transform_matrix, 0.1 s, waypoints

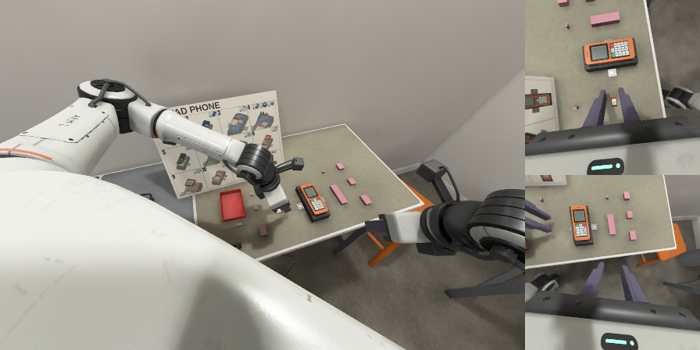R 422 -140 141, 37 11 -92, 49 -87 9, 40. L 418 105 43, 27 -26 -93, -69 -72 0, 30. Base. Head 28 52. Camera 136 36 557, 54 29 -79, 48 -88 0
right matrix: 0.790 0.492 0.367 0.422 0.488 -0.866 0.110 -0.140 0.372 0.092 -0.924 0.141; gripper: 0.040
left matrix: 0.670 -0.693 0.268 0.418 -0.644 -0.721 -0.255 0.105 0.370 -0.001 -0.929 0.043; gripper: 0.030
base: 0.000 0.000 0.000
head: 0.497 0.907

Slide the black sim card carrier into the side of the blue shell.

right matrix: 0.784 0.505 0.361 0.423 0.500 -0.858 0.115 -0.139 0.368 0.090 -0.926 0.141
left matrix: 0.673 -0.690 0.268 0.417 -0.641 -0.724 -0.254 0.105 0.369 0.000 -0.929 0.042
head: 0.491 0.907
